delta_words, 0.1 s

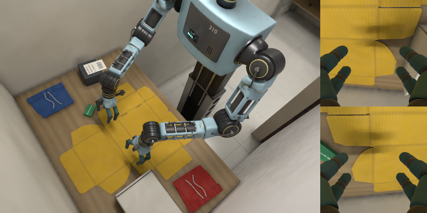R -146 1012 530, -12 97 -23, 64 -10 -77, 75, tips 19 -45 131, 19 46 131, -19 46 131, -19 -46 131. L 10 1012 332, -25 97 -7, 60 9 -80, 76, tips 19 46 131, 19 -46 131, -19 -46 131, -19 46 131. Base. Camera 1129, 11 86 50, 99 -12 0

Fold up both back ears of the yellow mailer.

R left 22 down 37 near 19 tipaway 0 open 1t500500500i500500500m500500500r500500500 L left 21 down 37 near 19 tipaway 0 open 1t500500500i500500500m500500500r500500500
